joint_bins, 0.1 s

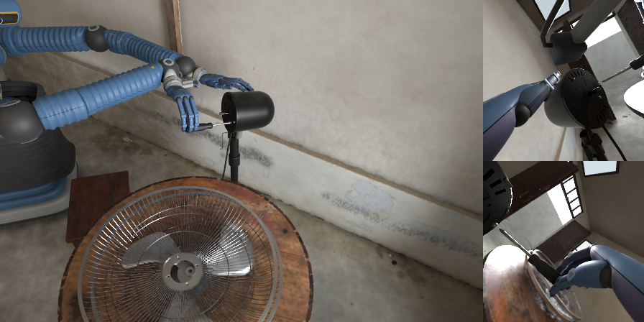R joints 155 50 -125 89 36 -113 93, 880 -624 864, 0 -68 -73, 20 -72 67, 20, tips 14 28 144, 25 63 143, 7 63 144, -10 53 137. L joints 127 -16 -94 36 86 -11 33, 1049 -469 807, 30 -67 -68, -67 36 -65, 18, tips 62 -120 84, 33 -153 119, -17 -153 126, -23 -142 126. Torso joints 12. Camera 765 -1476 1616, 23 65 -73, 96 -29 5

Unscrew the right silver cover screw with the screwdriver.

129 129 132 124 141 130 127 10 128 128 128 128 128 128 128 128 128 128 128 128 128 128 128 128 128 128 128 6 128 128 128 128 128 128 128 128 128 128 128 128 128
